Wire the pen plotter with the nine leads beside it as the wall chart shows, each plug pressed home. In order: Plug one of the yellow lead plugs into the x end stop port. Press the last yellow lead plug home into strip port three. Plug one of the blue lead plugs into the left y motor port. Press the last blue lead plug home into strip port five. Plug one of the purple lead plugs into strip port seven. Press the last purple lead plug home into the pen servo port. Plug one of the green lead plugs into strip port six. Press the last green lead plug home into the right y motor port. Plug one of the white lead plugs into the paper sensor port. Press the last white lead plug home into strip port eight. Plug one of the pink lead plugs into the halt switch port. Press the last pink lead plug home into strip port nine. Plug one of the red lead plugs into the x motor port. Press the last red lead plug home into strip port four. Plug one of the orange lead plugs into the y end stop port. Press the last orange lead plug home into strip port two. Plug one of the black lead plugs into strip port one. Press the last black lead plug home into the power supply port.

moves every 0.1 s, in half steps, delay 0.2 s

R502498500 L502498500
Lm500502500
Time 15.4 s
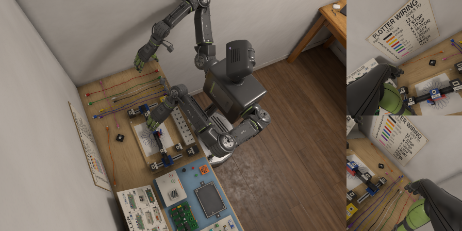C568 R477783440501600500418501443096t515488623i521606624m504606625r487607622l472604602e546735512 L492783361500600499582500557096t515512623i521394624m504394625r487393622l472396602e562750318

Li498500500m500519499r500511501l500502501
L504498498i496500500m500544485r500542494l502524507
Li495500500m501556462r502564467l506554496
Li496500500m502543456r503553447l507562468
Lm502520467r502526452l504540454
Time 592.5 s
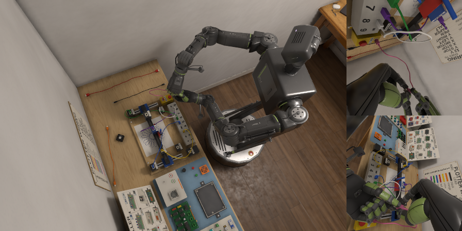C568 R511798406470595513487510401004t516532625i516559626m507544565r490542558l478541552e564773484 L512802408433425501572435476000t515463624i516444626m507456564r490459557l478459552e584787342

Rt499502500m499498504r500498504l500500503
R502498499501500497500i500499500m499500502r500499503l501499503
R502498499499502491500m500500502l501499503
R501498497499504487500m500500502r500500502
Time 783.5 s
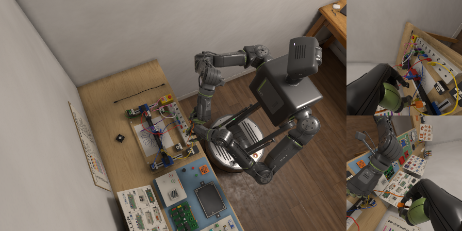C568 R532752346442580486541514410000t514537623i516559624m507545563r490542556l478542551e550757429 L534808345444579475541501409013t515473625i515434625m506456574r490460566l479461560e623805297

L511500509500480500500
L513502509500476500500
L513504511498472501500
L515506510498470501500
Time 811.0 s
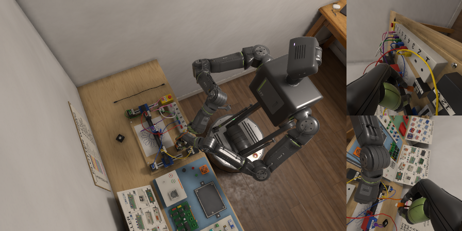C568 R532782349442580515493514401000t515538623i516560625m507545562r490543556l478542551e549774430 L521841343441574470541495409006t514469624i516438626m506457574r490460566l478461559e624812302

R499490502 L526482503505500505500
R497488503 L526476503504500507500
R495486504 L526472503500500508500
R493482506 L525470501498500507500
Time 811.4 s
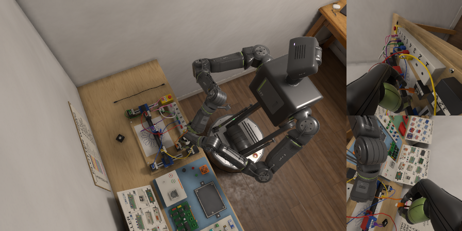C568 R531781349442580515493514401000t515538623i516560625m507545562r490543556l478542551e549774430 L525838344439574471541499409013t515473624i516433625m507457574r490460566l478461559e627813300

R491480507 L523468500498500507500
R491478507 L520472499498500507500
R491478507 L516476500498500507500
R491478507 L514478498497500505500
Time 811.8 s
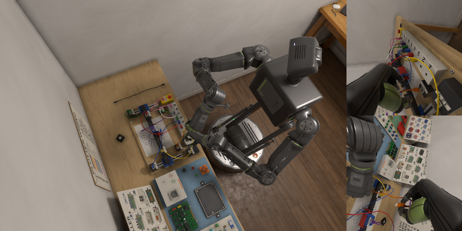C568 R529777350442580515493514401000t515538623i516560625m507545562r490543556l478542551e549772430 L530832344435570471541500409013t515473624i516433625m507457574r490460566l478461559e631814297

R491480507 L510482499
R493482506 L506490500499500502500
R493486506 L502496501
R495488504t501511496
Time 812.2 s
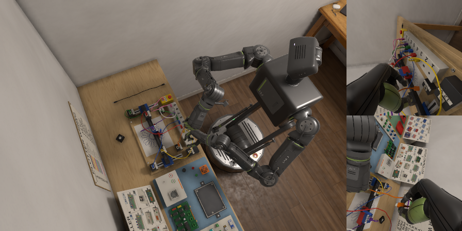C568 R527773351442580516493514401000t515538623i516560625m507545562r490543556l478542551e549770430 L532828344432567470541500409013t515473624i516433625m507457574r490460566l478461559e633813295

R499490502
R501492502
hold
hold
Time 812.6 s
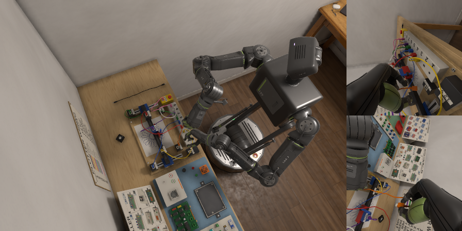C568 R525771352442580515493514401000t514538623i516560625m507545562r490543556l478542551e549768431 L532828344432567470541500409013t515473624i516433625m507457574r490460566l478461559e633814295

hold
L496502507503502495500
L489504511505504488500
L481506514506504486500
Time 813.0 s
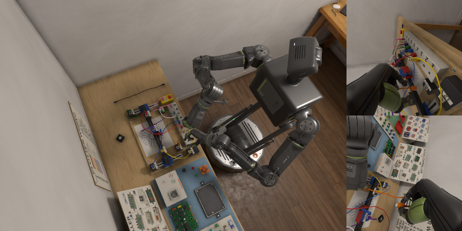C568 R525771352442580515493514401000t514538623i516560625m507545562r490543556l478542551e549768431 L532828344432567470541500409013t515473624i516433625m507457574r490460566l478461559e633814295

L475510513504504484500
L474510511493504481500
Rt502510497i502487495 L475508507478502479500
L479504506469500479500
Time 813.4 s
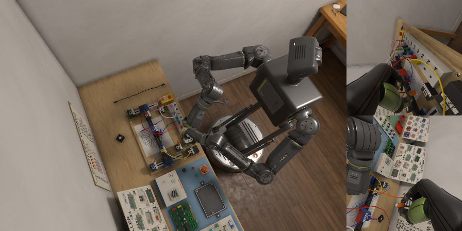C568 R525771352442580516493514401000t514538623i516560625m507545562r490543556l478542551e549768431 L527831346440575474538498408013t515473624i516433625m507457574r490460566l478461559e627811298

L483504505467500480500
L486502502470500483500
Rt503512496i502488496 L488502501475500486500
L487502499483500490500
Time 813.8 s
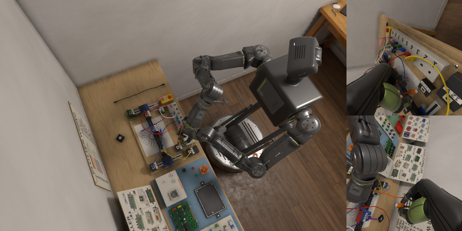C568 R525771352442580516493514401000t514537624i516559625m507545562r490543556l478542551e549768431 L523832347451576458535473410013t515473624i516433625m507457574r490460566l478461559e615803304

L487502497488500493500
hold
hold
hold
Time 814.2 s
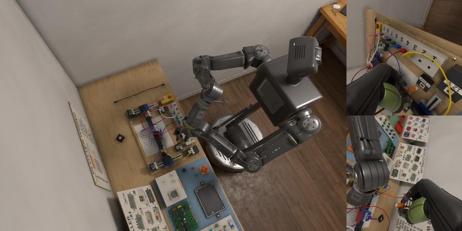C568 R525771352442580515493514401000t514537624i516559625m507545562r490543556l478542551e549768431 L520833346457574449533460415013t515473624i516433625m507457574r490460566l478461559e609798310

hold
hold
L500498500497498503500t500498500i500502500
L498500501495498505500t500497500i500503500
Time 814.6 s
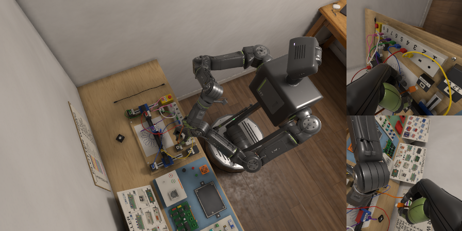C568 R525771352442580515493514401000t514537624i516559625m507545562r490543556l478542551e549768431 L520833346456574449533460415013t515473624i516433625m507457574r490460566l478461559e609798310

Lt500493499i500507498m500500497r500499498l501499498
Lt500496500i500505500m499500500r500500501l501500500
Lt500497500i500504500m500500501r500500501
Lt500498501
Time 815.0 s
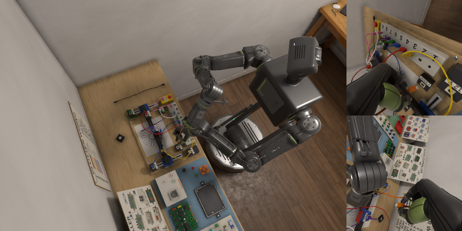C568 R525771352442580515493514401000t514537624i516559625m507545562r490543556l478542551e549768431 L519833346455572447535459416006t515469624i516438625m507457573r490459565l479461558e609798311

Lt499497500i500504500l500500501
Lt499497500i500504500
Lt500495500i501504500
Li500505500
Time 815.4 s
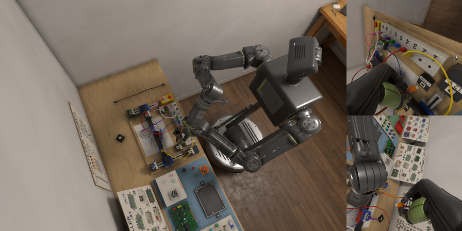C568 R525771352442580515493514401000t514537624i516559625m507545562r490543556l478542551e549768431 L519833346455572447535459416001t515466624i516441625m507457574r490460566l479461559e609798311

Lt500496500i500504500
Lt500496500i500505500
Lt500495500i501505499
Lt500494500i501506499
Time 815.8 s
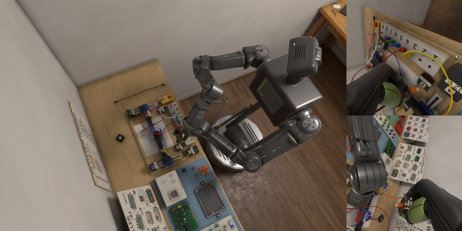C568 R525771352442580515493514401000t514537624i516559625m507545562r490543556l478542551e549768431 L519833346455572447535459416000t515462625i516446626m507457574r490460566l479461560e609798311

Lt500492499i501506498
Lt500494499i500503499
Lt500493497i501509497m500500499r500500499l500500499
Lt501491496i502512496m500500497r500500497l500500497
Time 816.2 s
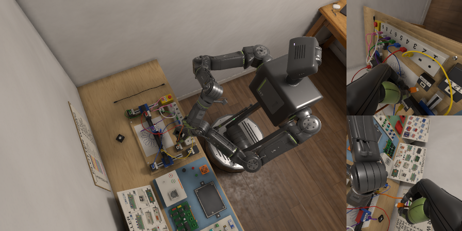C568 R525771352442580515493514401000t514537624i516559625m507545562r490543556l478542551e549768431 L519833346455572447535459416000t515460626i516445626m507457574r490460566l479461560e609798311

Ll501500497
Lm500500497r500500497
Lm500500497r500500497l501499497
Lm500500497r500500497
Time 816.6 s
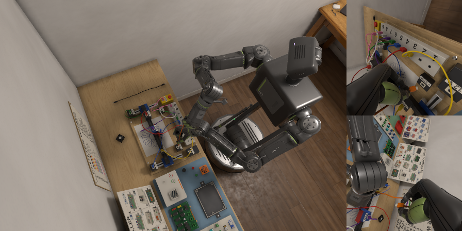C568 R525771352442580515493514401000t514537624i516559625m507545562r490543556l478542551e549768431 L519833346455572447535459416000t515459625i516448626m507457572r490460564l479461557e609798311

Lm500500497r500500497
Lm500500497r500500497l500499498
Lm500500497
Lm500500497r500499498
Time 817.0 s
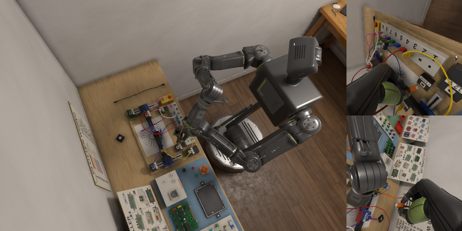C568 R525771352442580515493514401000t514537624i516559625m507545562r490543556l478542551e549768431 L519833346455572447535459416000t515459625i517448626m507457568r490460561l479460554e609798311

R504502499 L504500499505500503500m500499498l500499499
R503506497 L503502497508498506500
R505510495 L504504493512498507500r499499499
R505512495 L504504493515500508500
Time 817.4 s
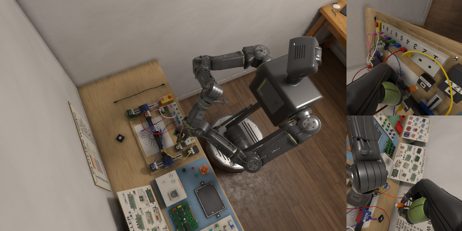C568 R525772352442580515493514401000t514537624i516559625m507545562r490543556l478542551e549768431 L519834346454572448535461415000t515459625i517448626m507456565r490459558l479459553e609799310

R504514493 L506504490517500510500r499499499
R504512493 L506504490518498512500
R504510493 L505506488518498514500
R502508493 L506506490518498514500
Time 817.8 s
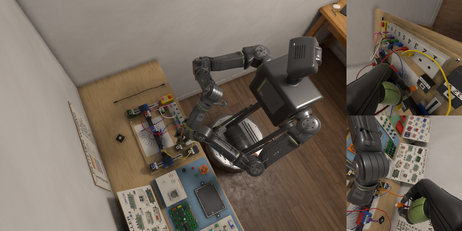C568 R526775350442580515493514401000t514537624i516559625m507545562r490543556l478542551e549770430 L520835344450575456538473411000t515459625i517448626m507456565r490458558l479459552e614802307

R502506493t504512496 L506506490517500510500
R503504495 L504504493515500508500
R503502497 L503504495510500508500
R504502499 L503502495508498506500
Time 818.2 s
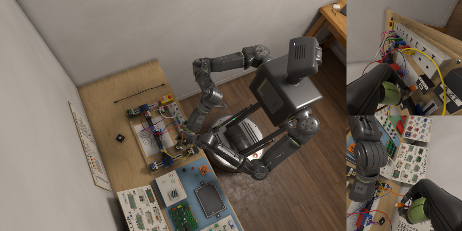C568 R526777348442580516493514401000t515537624i516559625m507545562r490543556l478542551e549771429 L520837342444575466540489409000t515459625i517448626m507456565r490458558l478459552e620807303

hold
L502498501502500501500
hold
hold
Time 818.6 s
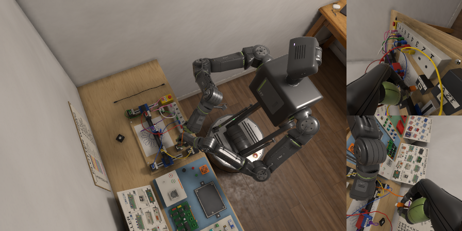C568 R526778348442580515493514401000t516537624i516559625m507545562r490543556l478542551e550771429 L520837342442575469542495409000t515459625i517448626m507456565r490458558l478459552e623810301

R502502499 L502502501500502500500
R502506499 L502506501500504500500
R501506502t501512496 L502508501
R501504502 L500506500500502500500
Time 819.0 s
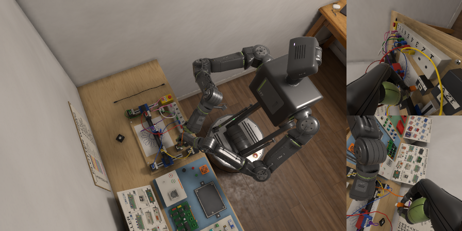C568 R526778348442580515493514401000t516537624i516559625m507545562r490543556l478542551e550772429 L520838342441575470540495409000t515459625i517448626m507456565r490458558l478459552e623810301

R502502501 L501502502500502500500
R502500501
hold
hold
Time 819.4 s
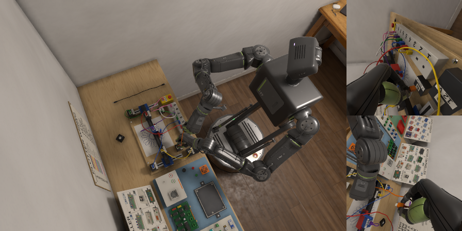C568 R526779348442580515493514401000t515537624i516559625m507545562r490543556l478542551e550772429 L520839342441575471539495408000t515459625i517448626m507456565r490458558l478459552e623810301

L502498499498502501500
L504500499499502502500
L504502499
L502504501501498502500
L502504499502496501500t500492498i501508498
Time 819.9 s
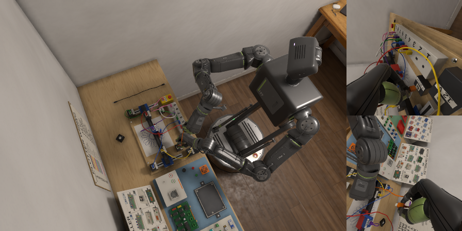C568 R526779348442580515493514401000t515537624i516559625m507545562r490543556l478542551e550773429 L520839342440575471538495408000t515459625i517448626m507456565r490458558l478459552e623810301

L504506501505496503500t500494498i501506498m500500501r500500501l500501501
Lm500500502
L502504499500498500500t501493498i501507498
Lt501492498
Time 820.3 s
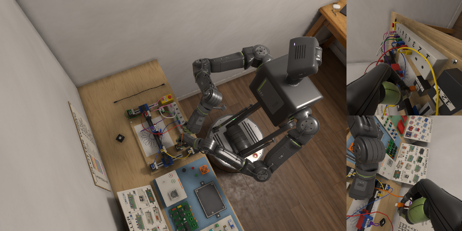C568 R526779348442580515493514401000t515537624i516559625m507545562r490543556l478542551e550773429 L520840342439574471540497408000t515459625i516448626m507456565r490458558l478459552e625812301

Li502508497
Lt501491497i502509497m500500499r500500499
R502498501 Lm500500498l501499499
Lt501491497r500499499
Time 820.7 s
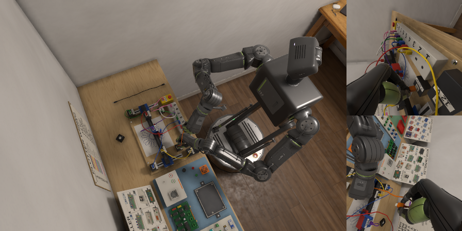C568 R526779348442580515493514401000t515537624i516559625m507545562r490543556l478542551e550773429 L520840342439574471541498409000t515459625i517448626m507456567r490458559l478460553e625812301

L504506499501502496500t501490497i501511496m500500498r500499499
L504508499500502494500r500499498l500500499
L504510499500502492500m500499498
L504512499500502492500l500500499
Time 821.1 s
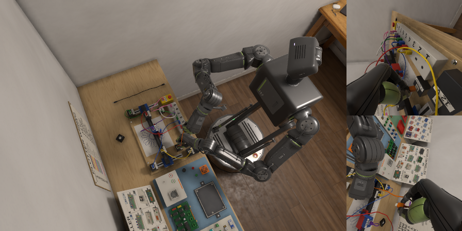C568 R526779348442580515493514401000t515537624i516559625m507545562r490543556l478542551e550773429 L520840342440574472540498408000t515459625i517447626m507456565r490458558l479459552e625812301

L503514497500502494500
L505516496
L505516496
L503516497
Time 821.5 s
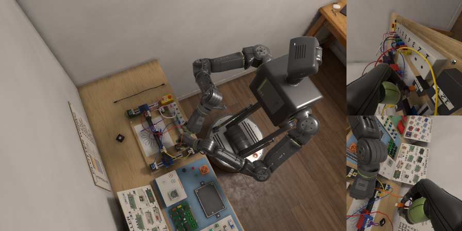C568 R526779348442580515493514401000t515537624i516559625m507545562r490543556l478542551e550773429 L520841342442577473539497408000t514458625i516447626m507455563r490457556l478459551e623810301

L504516499
L506516500
L506516498
L503516497
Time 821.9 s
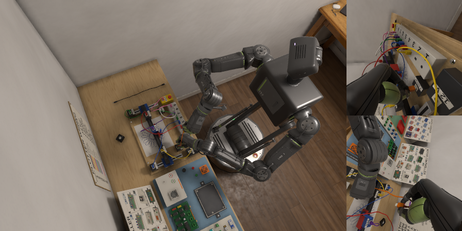C568 R526779348442580515493514401000t515537624i516559625m507545562r490543556l478542551e550773429 L520841341442577473539497408000t514458625i516447626m507455563r490457556l478459551e623810301

hold
L508514500
L508514498
hold
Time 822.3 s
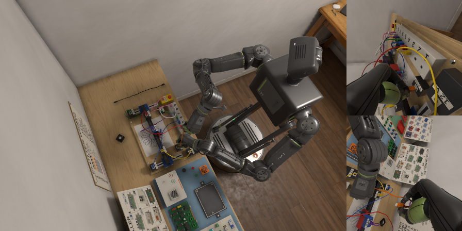C568 R526779348442580515493514401000t515537624i516559625m507545562r490543556l478542551e550773429 L520841342442577473539497408000t514458625i516447626m507455563r490457556l478459551e623811301

L503514497
hold
hold
L503518497498500494500
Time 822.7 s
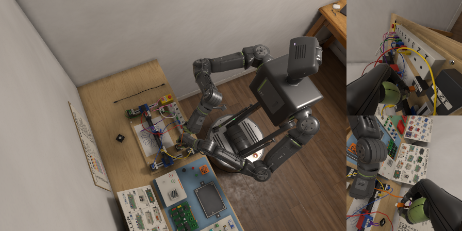C568 R526779348442580515493514401000t515537624i516559625m507545562r490543556l478542551e550773429 L521841342442577473538497408000t514458625i516447626m507455563r490457556l478459551e624811301

L503520497500500492500
L505524496502500491500
L505526496
Rt501512496 L505528495500498494500
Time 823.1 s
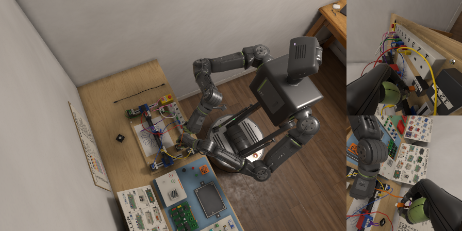C568 R526779348442580515493514401000t515537624i516559625m507545562r490543556l478542551e550773429 L520841342443578473538497408000t514458625i516447626m507455563r490457556l478459551e623810301

L507530494
L507530494
L505524495
L507524496
